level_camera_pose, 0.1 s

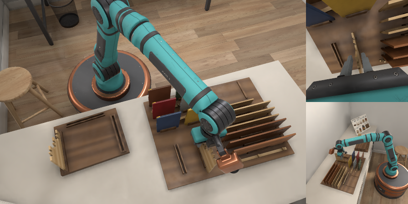R 179 833 304, 0 100 0, 97 0 26, 26. Base. Camera 930, -1 86 50, 100 1 0
R545708326500600500597500526026 B500500500

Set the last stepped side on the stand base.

R545708326500600500597500526000
